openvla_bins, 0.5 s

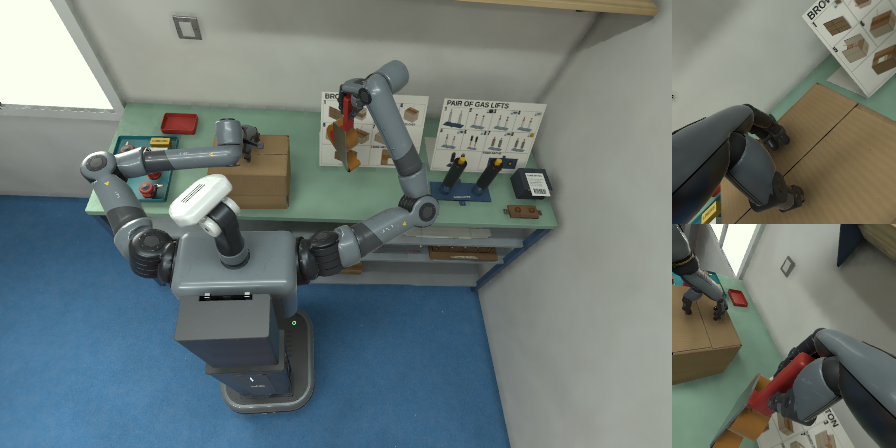R 37 -344 1115, -13 47 87, -62 -72 30, 16, tips 18 28 123, 25 60 125, 6 61 125, -13 54 119. L -295 -256 1271, -8 49 87, -13 86 -50, 58, tips 16 -10 123, 27 -83 124, 6 -86 124, -16 -86 121. Base. Camera 2044, 8 -50 -86

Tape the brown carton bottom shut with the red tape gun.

63 91 72 135 85 90 3 128 128 128 128 127 127 128 128 128 128 127 128 128 128 128 128 128 128 163 128 128 128 128 128 128 128 128 128 128 128 128 128 128 128
